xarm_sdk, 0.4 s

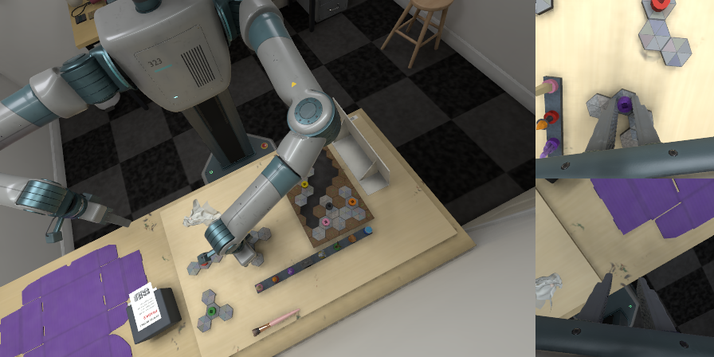R 358 -423 977, 0 0 -100, -65 -76 0, 42. L 612 -88 875, 0 1 -100, -97 -26 0, 23. Base. Camera 778 36 1700, -40 5 -91, 43 89 -14
right.set_servo_cartesian([358.4, -422.7, 976.7, -179.9, 0.0, -40.3])
right.set_gripper_position(279)
left.set_servo_cartesian([611.8, -87.7, 875.0, -179.7, 0.3, -74.9])
left.set_gripper_position(155)
base.move(0.0, 0.0, 0.0)

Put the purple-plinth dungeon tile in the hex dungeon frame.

right.set_servo_cartesian([358.0, -422.8, 976.9, -179.9, -0.1, -40.3])
left.set_servo_cartesian([599.9, -45.4, 930.2, -179.8, 0.1, -57.7])
left.set_gripper_position(0)
base.move(-0.1, 0.2, 0.0)
